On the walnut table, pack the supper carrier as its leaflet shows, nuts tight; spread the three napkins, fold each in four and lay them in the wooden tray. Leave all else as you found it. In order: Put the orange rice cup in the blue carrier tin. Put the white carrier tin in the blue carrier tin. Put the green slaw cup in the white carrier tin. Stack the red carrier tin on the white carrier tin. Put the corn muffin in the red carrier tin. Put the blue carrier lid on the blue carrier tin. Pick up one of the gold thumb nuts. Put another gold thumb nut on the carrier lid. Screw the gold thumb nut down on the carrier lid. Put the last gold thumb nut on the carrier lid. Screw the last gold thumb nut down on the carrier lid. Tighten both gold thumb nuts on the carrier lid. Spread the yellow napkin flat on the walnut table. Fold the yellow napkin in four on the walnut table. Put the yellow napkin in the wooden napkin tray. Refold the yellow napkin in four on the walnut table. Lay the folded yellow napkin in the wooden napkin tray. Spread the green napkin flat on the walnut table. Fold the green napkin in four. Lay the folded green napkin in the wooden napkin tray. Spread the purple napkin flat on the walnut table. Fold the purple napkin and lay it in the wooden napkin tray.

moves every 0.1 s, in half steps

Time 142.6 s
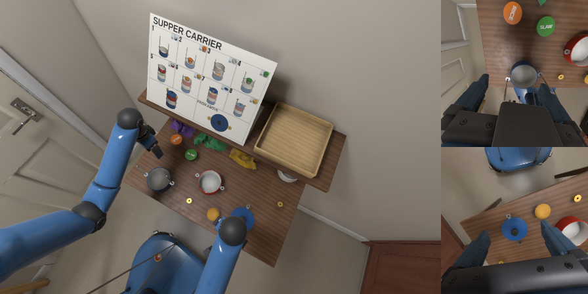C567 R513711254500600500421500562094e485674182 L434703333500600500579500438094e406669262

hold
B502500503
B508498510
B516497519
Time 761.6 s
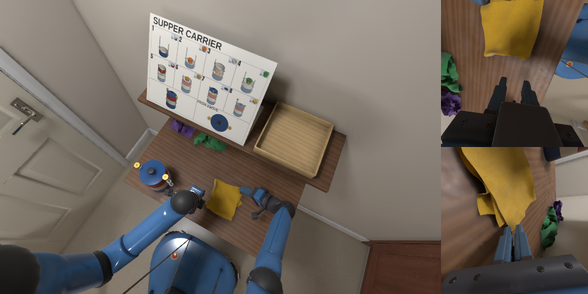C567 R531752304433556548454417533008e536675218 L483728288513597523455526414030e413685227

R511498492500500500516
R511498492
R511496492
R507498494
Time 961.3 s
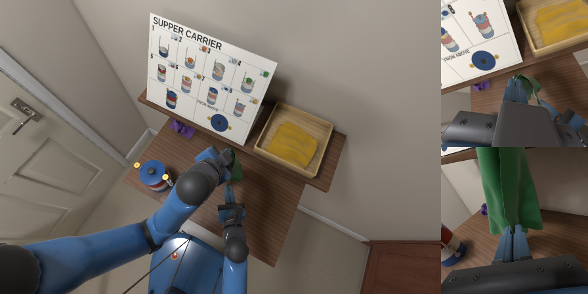C567 R513706295491534593600500509007e513683160 L509653310533571563560535429002e451677250

hold
R498500499500500500506
R498498499500500500497
hold
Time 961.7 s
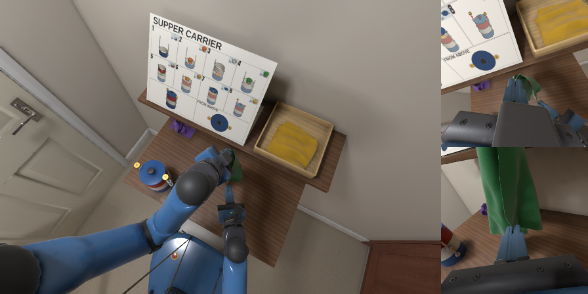C567 R512706295491534593600500509002e513683160 L509653310533571563560535429002e451677250

R500500500
R500500500500500500497
hold
hold
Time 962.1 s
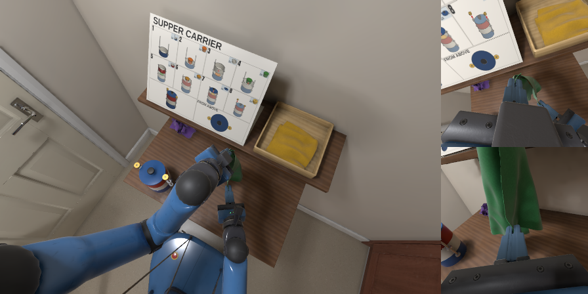C567 R512706295491535593600500509002e513683160 L509653310533571563560535429002e451677250

hold
hold
hold
hold
R503498499499498497500 L500500500500502500500
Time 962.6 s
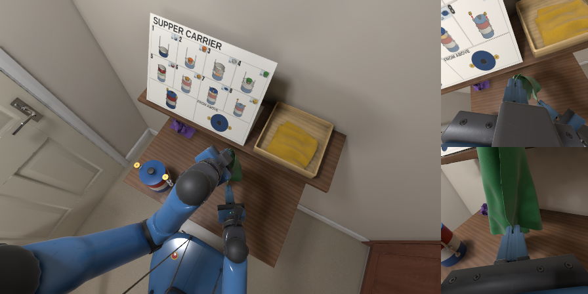C567 R512706295491534593600500509002e513683160 L509653310533571563560535429002e451677250

R504498497501496494500 L497502501502504501500
R505496498502494492500 L495504502503510504500
R508496497501490487500 L492504503505514504500
R512492497500488480500 L491506505506518505500
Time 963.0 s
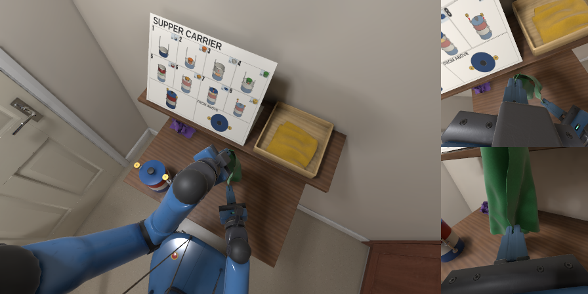C567 R514706295489535593599493514002e512683160 L508654310536570562554538425002e449678250

R515490496502484477500 L489508506507522508500
R516490494502482477500 L487510505509526509500
R516490494502484477500 L487510505509526509500
R518490495501484474500 L489512506509526509500
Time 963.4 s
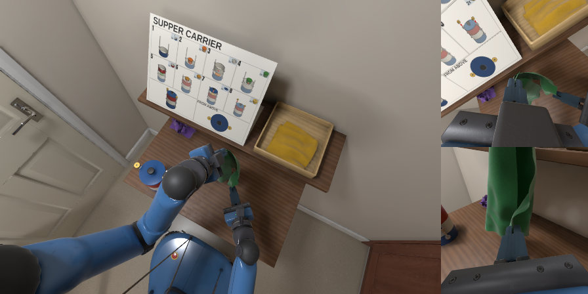C567 R517704294484536592594478525002e510683161 L506656311542569559540545420002e443680249

R519490493501482474500 L489510506509526509500
R519490493501482474500 L486510507509526509500
R518490495501482474500 L487510505509526509500
R516492494500482476500 L487512505509526509500
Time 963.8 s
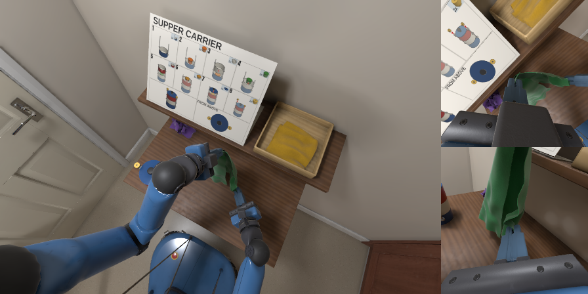C567 R521701292479539590583458538002e508683164 L503658313549568554517554417002e438682248

R516492494502482477500 L487512505509528509500
R518490495503482475500 L487512505508526506500
R519490493501484474500 L489514504505524503500
R519490493498486477500 L489516504502524501500
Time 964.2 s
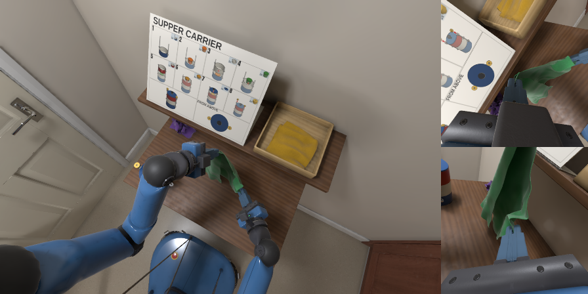C567 R525700291475541588569445546002e508684167 L500661313555567549500558419002e433683247

R520486496497488479500 L489518504501524498500
R521482499496492480500 L489520504498524495500
R519478498493496481500 L490522502497522492500
R521474497491500482500 L490520502496522489500
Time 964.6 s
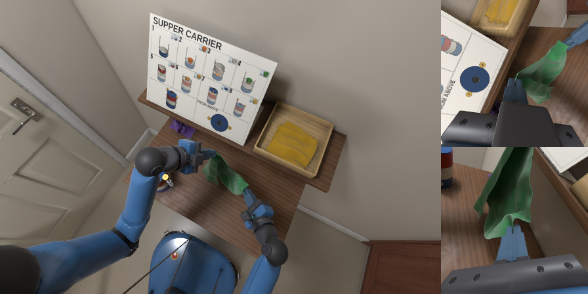C567 R530696290476549584555435553002e509684171 L498666314566565536486558420002e428684246

R522474499488502483500 L490522502495522491500
R522472499487502485500 L490520502497522492500
R522470499487502485500 L490520502497524492500
R522470499488504483500 L490522502497524492500
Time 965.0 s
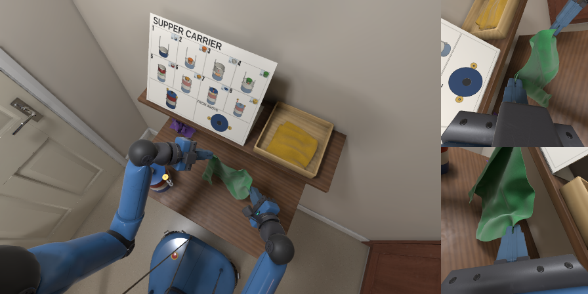C567 R535689290483559579548434559002e512685177 L496671315576561522476558422002e425684245

R522470499488504483500 L490522502497522492500
R521472499487504485500 L490520502495522491500
R521472499487502485500 L490518502494520493500
R521470499488502483500 L490516502498518495500
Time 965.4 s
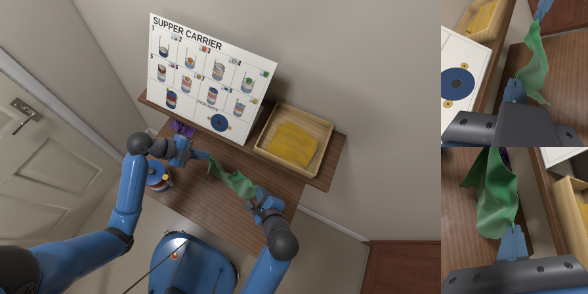C567 R539683289493567574541435563002e515685184 L494675315582557507467557425002e424684247

R521472499489502486500 L493512501500514496500
R518478500490502489500 L496508500499508497500
R514482498493502490500 L498504499498506499500
R508486497496502494500 L498502499
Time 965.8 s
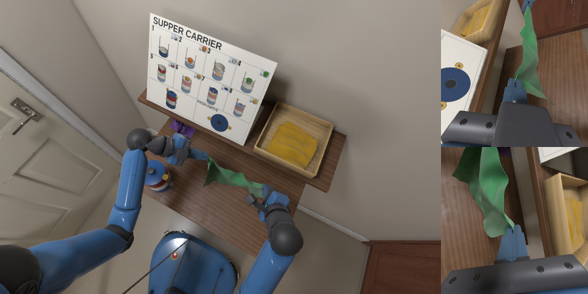C567 R543678289500572569537436567002e518685191 L493677316584555501463557427002e424683248

R505492498497502496500
R502496501
R500498500498500499500
R500500500
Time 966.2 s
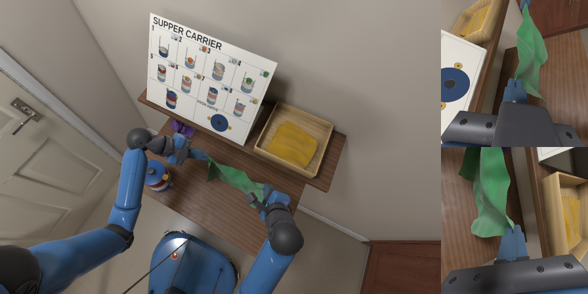C567 R544677289503573568536436568002e519685192 L492677315584555500462557427002e424683249

hold
hold
hold
hold
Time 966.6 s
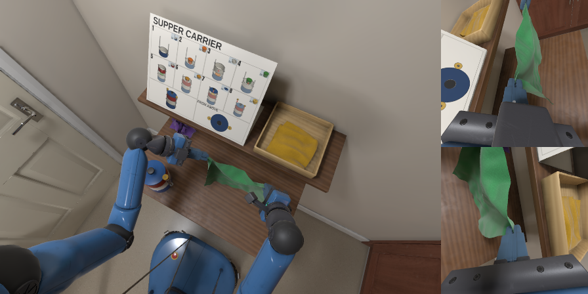C567 R544677289503574568536436568002e519684192 L492677315584555500462557427002e424683249

hold
hold
hold
hold
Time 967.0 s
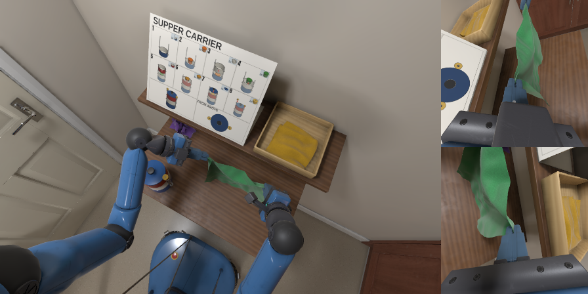C567 R544677289503574568536436568002e519684192 L492677315584555500462557427002e424683249

hold
hold
hold
hold
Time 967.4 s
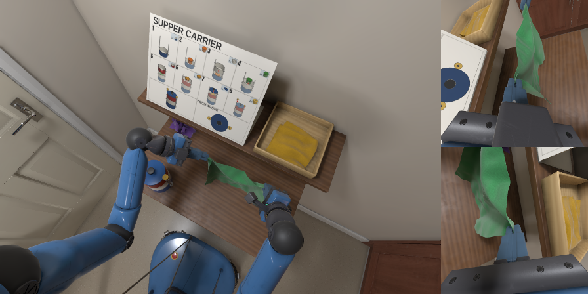C567 R544677289503574568536436568002e519684192 L492677315584555500462557427002e424683249

hold
hold
hold
hold
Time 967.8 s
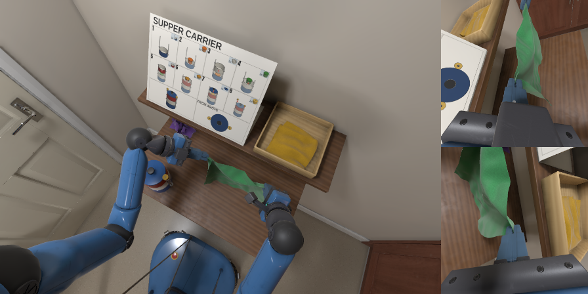C567 R544677289503574568536436568002e519684192 L492677315584555500462557427002e424683249

hold
hold
hold
hold
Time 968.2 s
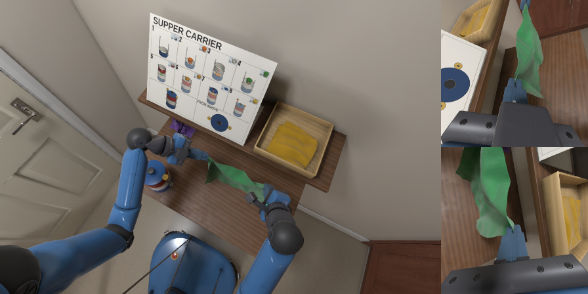C567 R544677289503574568536436568002e519684192 L492677315584555500462557427002e424683249

hold
hold
hold
hold
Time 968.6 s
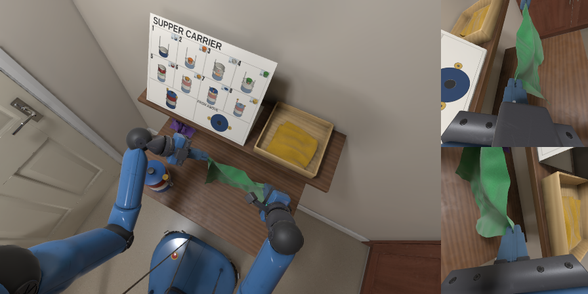C567 R544677289503574568536436568002e519684192 L492677315584555500462557427002e424683249

hold
hold
hold
hold
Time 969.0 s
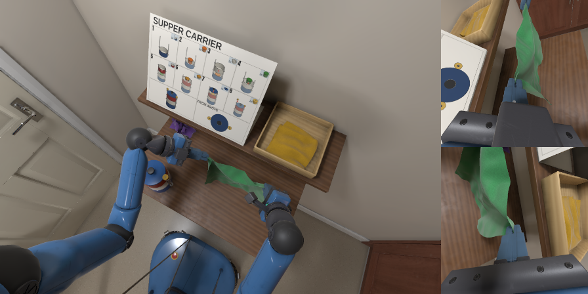C567 R544677289503574568536436568002e519684192 L492677315584555500462557427002e424683249

hold
R500496500501500498500 L501502498498500499500
R497494501500502496500 L501506498496502498500
R496488503498504495500 L504512497495502497500
R496482505497506492500 L505516498493504497500
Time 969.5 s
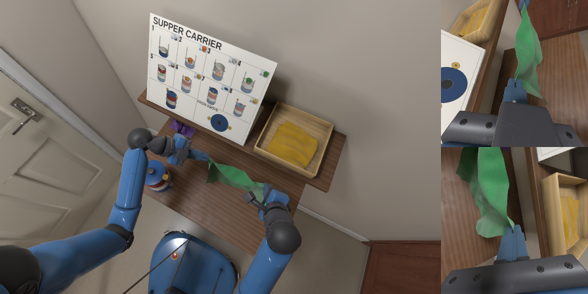C567 R544676289505574567535436568002e519684193 L493678315584554498462556427002e424683248

R492476507498510490500 L507522494488506497500
R489472508497512488500 L507526494486506496500
R492470507496512485500 L509530495485506495500
R492468507496512485500 L510530493485506495500
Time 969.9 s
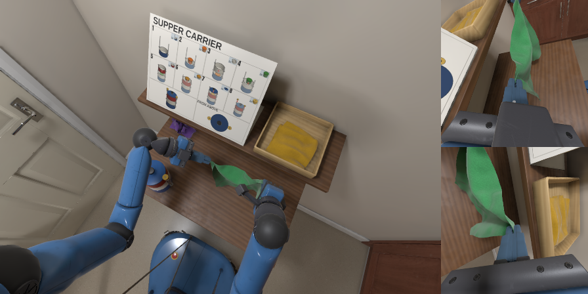C567 R542671291516574565535434567002e519684199 L494684314585551490461551423002e424683249

R489468508497512488500 L511528492485506495500
R489470508497512488500 L511528492485506495500
R487472509495512487500 L512526493485506495500
R484474510495512487500 L513524491487506494500
